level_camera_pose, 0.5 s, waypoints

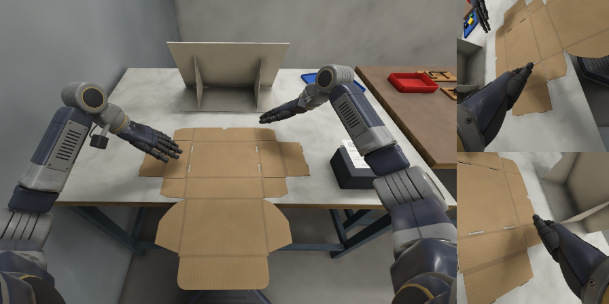R 192 488 493, 8 98 -18, -70 18 70, 27, tips 55 104 74, 26 138 103, 4 153 102, -17 144 97, -40 123 85. L -257 487 375, -26 96 -7, -92 -26 -29, 28, tips 56 -104 75, 26 -140 101, 4 -154 102, -18 -145 97, -40 -123 85. Base. Head 0 50. Camera 1326, 0 77 64, 100 0 0
R548622373508598482430518570027t500500500i500500500m500500500r500500500l500500500 L436622344474596493408474471028t500500500i500500500m500500500r500500500l500500500 B500500500 E500500

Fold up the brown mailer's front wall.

R524623384491598482457512589028i501505494m501500500l500500501 L450622318471596498405471491028i500497496m499500499l500500501 E501496
